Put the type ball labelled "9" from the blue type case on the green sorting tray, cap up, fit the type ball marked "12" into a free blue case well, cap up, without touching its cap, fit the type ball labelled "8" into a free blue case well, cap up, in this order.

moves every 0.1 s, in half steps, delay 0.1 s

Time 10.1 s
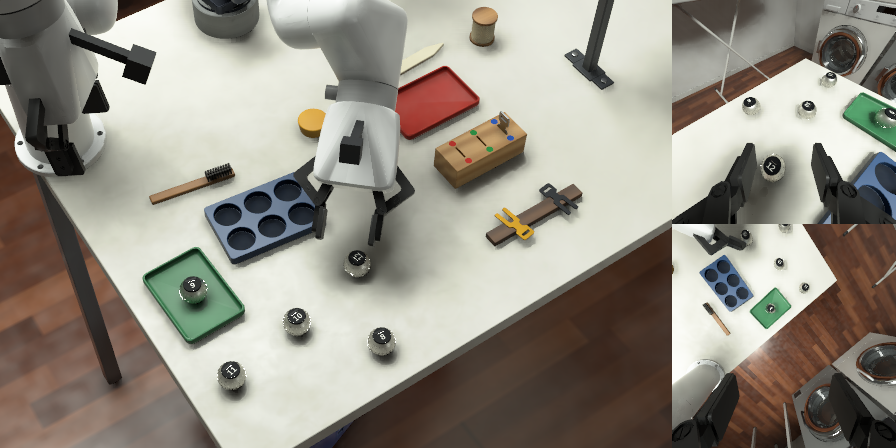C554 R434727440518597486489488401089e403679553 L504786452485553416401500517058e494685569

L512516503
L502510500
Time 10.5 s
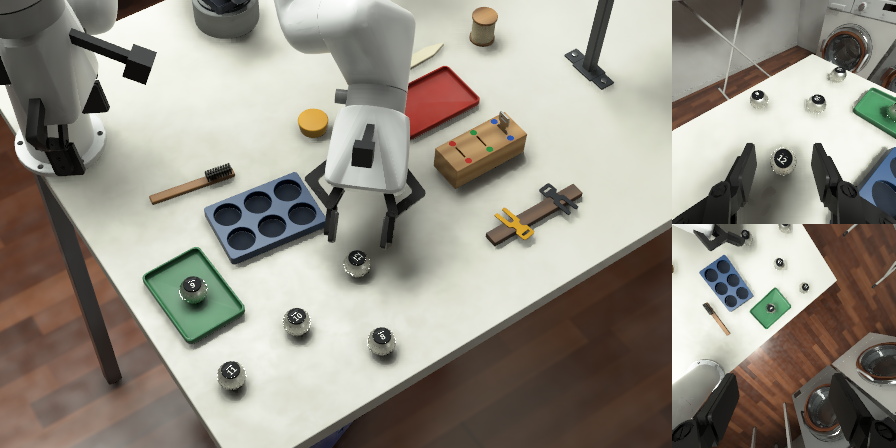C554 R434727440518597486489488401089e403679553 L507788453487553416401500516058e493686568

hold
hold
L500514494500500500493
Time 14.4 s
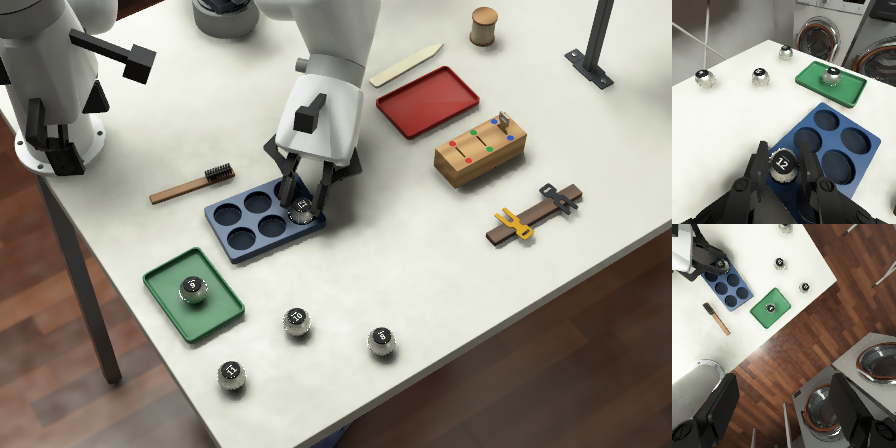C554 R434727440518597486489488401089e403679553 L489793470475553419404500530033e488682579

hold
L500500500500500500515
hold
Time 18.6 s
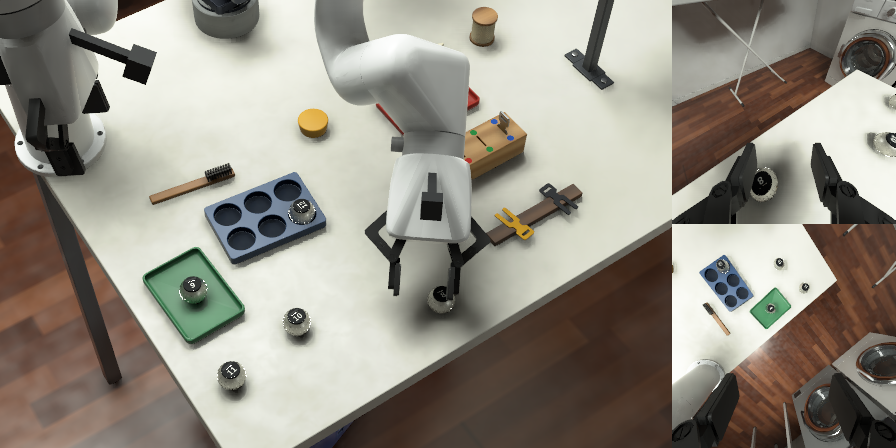C554 R434727440518597486489488401089e403679553 L526788433492553415400500509057e499696554

hold
hold
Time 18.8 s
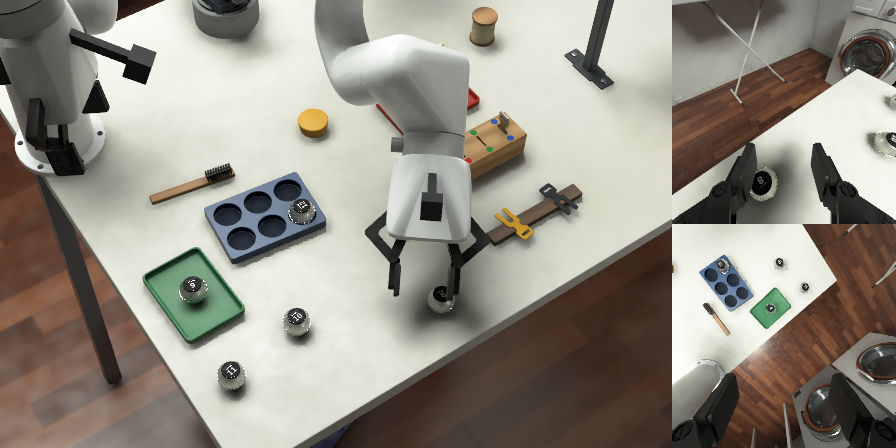C554 R434727440518597486489488401089e403679553 L526789433492553416400500509057e499696554

L519500513
L535502524500500500494e516482503
L541514524
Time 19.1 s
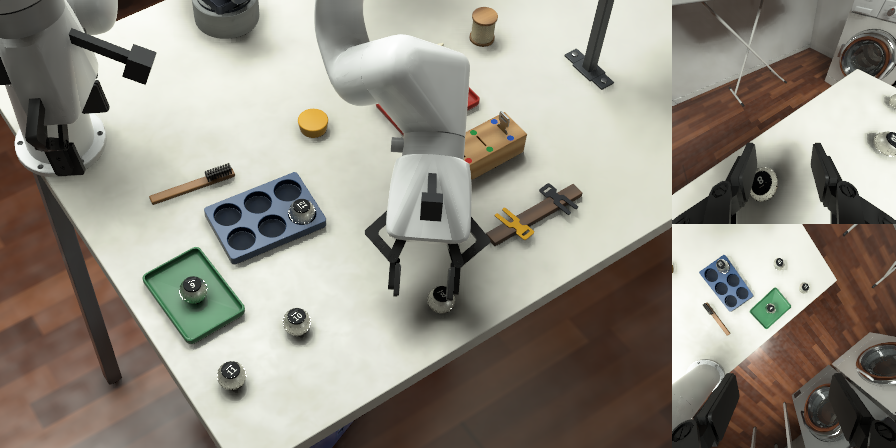C554 R434727440518597486489488401089e403679553 L527789434492553416400500509057e499695554

L523524513500502500490
L506530506
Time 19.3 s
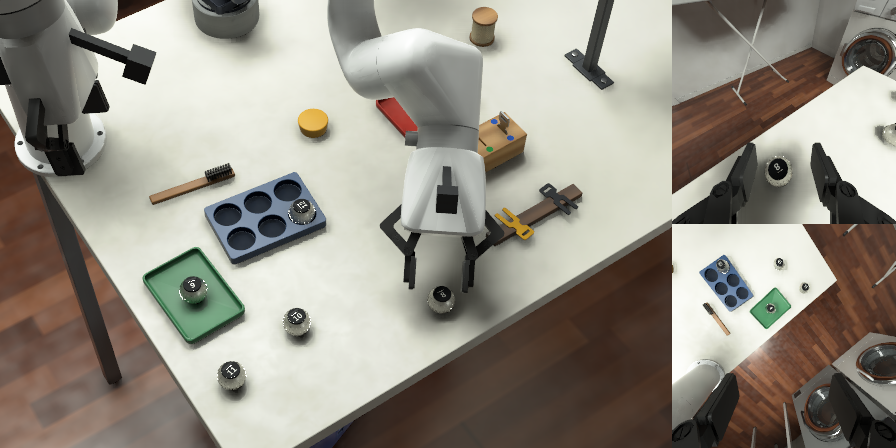C554 R434727440518597486489488401089e403679553 L532789436493553415400500509055e501694554

L508524500
L504514498
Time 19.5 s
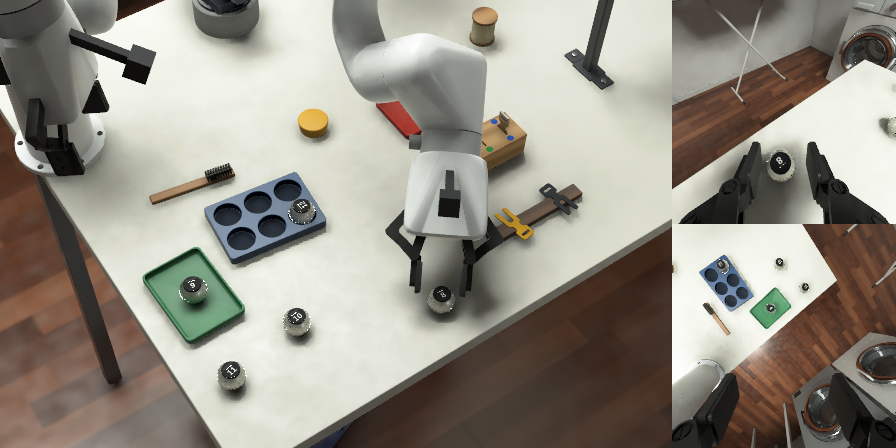C554 R434727440518597486489488401089e403679553 L532793437492553416400500510047e501695553

hold
hold
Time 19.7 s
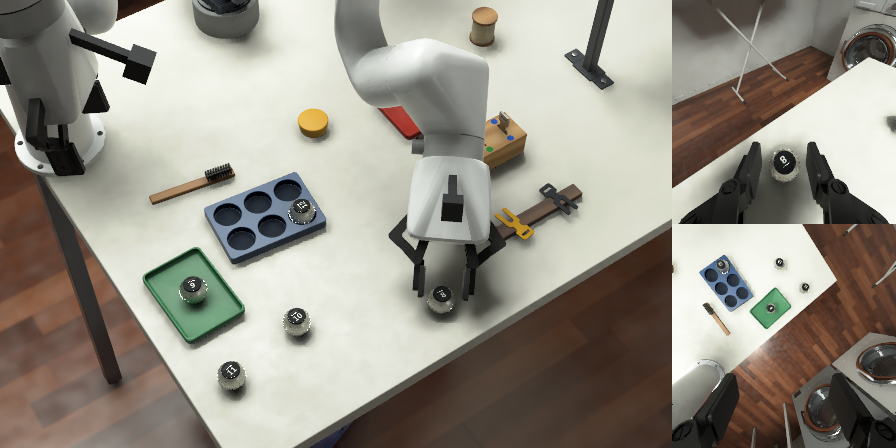C554 R434727440518597486489488401089e403679553 L533794437492553416400500510047e501697553

L500498500500500500479
hold
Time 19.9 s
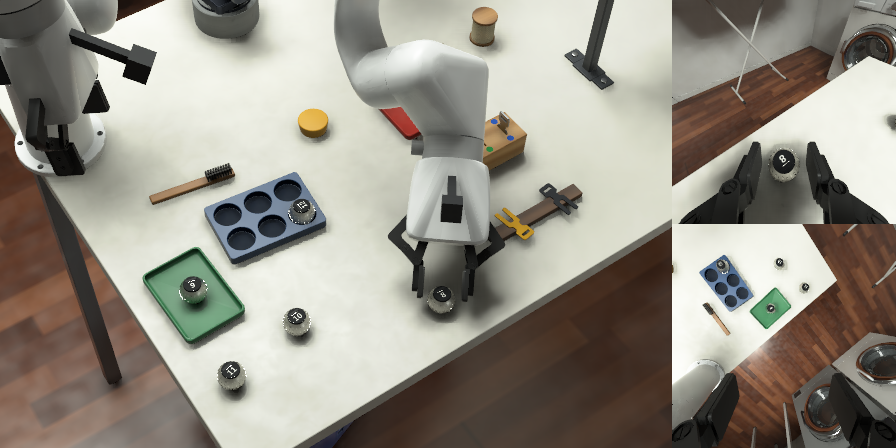C554 R434727440518597486489488401089e403679553 L533794437492553416400500510047e500697553

hold
hold
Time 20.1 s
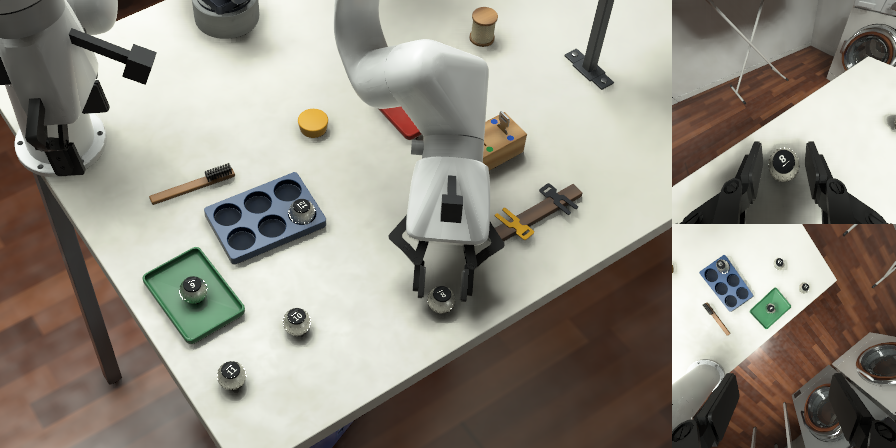C554 R434727440518597486489488401089e403679553 L533794437492553416400500510042e501696553

hold
hold
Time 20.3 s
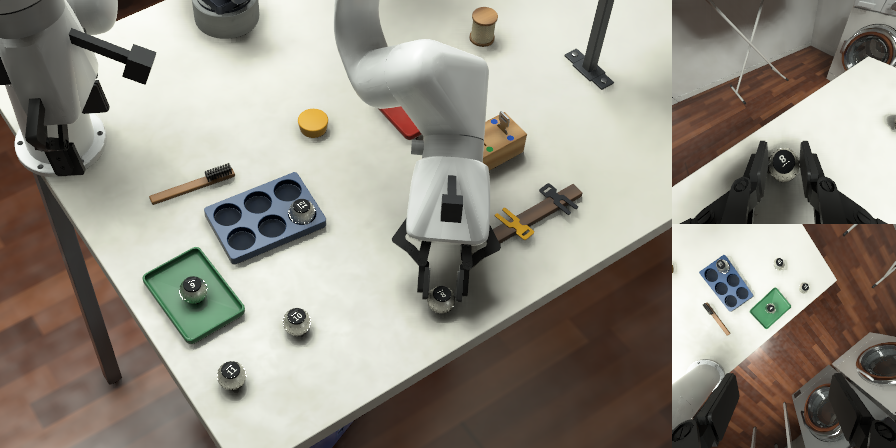C554 R434727440518597486489488401089e403679553 L533794437492553416400500510033e501696553

hold
L500500500500500500490
hold
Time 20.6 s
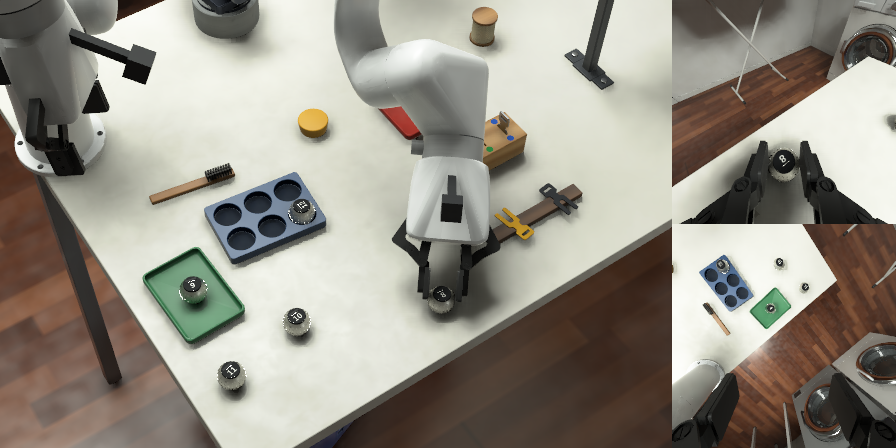C554 R434727440518597486489488401089e403679553 L533794437492553416400500510033e501696553

hold
hold
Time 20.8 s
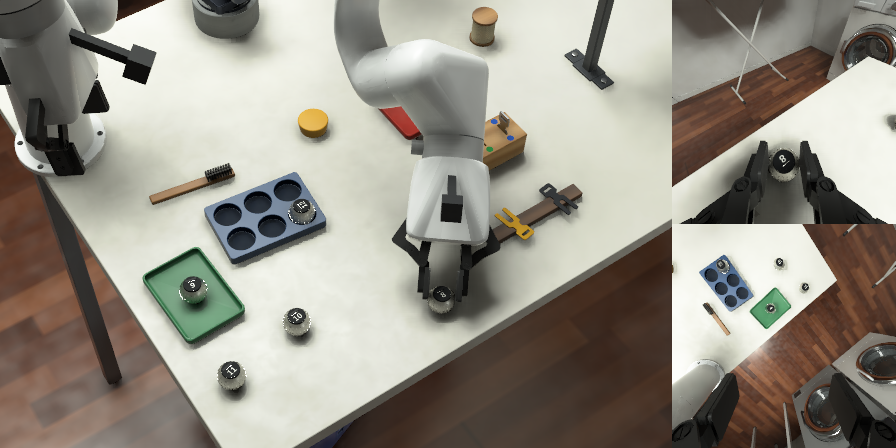C554 R434727440518597486489488401089e403679553 L533794437492553416400500510033e501696553

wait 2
L498486500
L490468502
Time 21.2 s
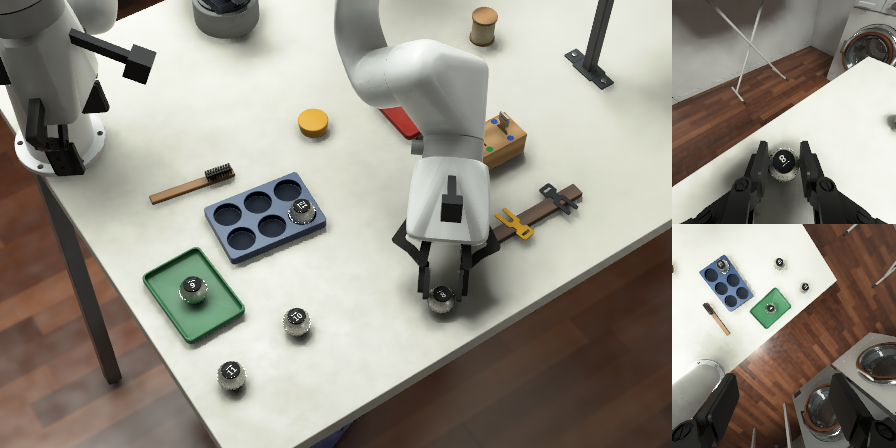C554 R434727440518597486489488401089e403679553 L533794437492553416400500510033e501696553

L468452510500504500500
L443452521500508500500
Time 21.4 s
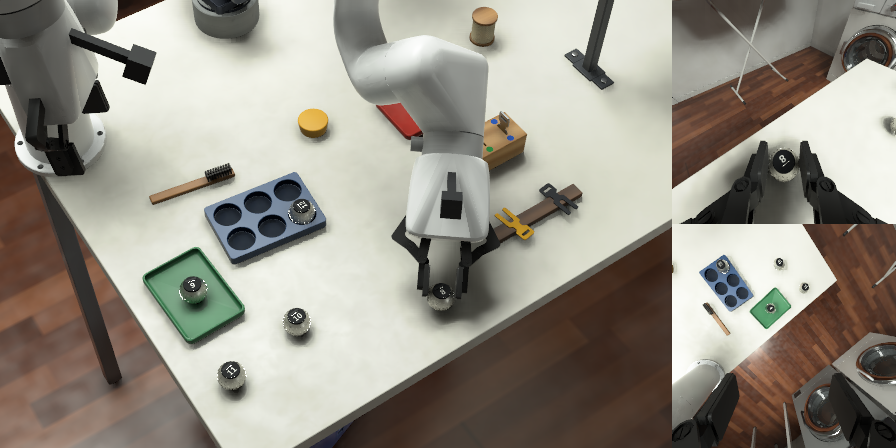C554 R434727440518597486489488401089e403679553 L532791437492553415400500510033e501695554

L417460530500512500500
L404470535500514500500
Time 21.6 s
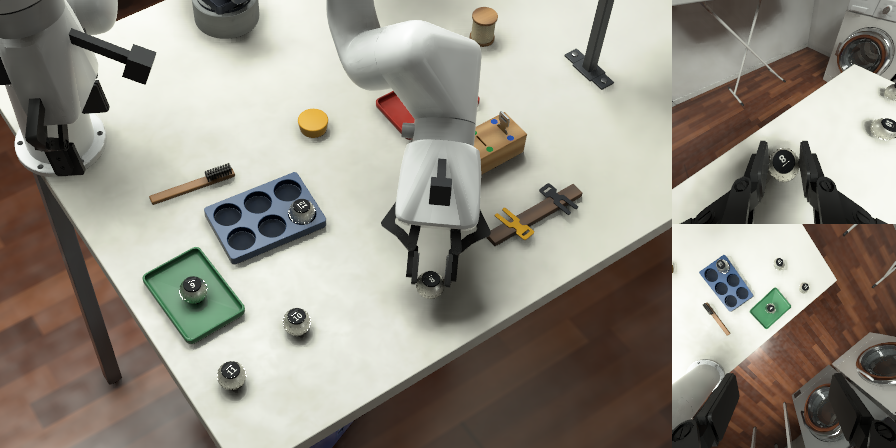C554 R434727440518597486489488401089e403679553 L527787439489553416401500512033e500691557

L394484539500516500500
L390494539500514500500
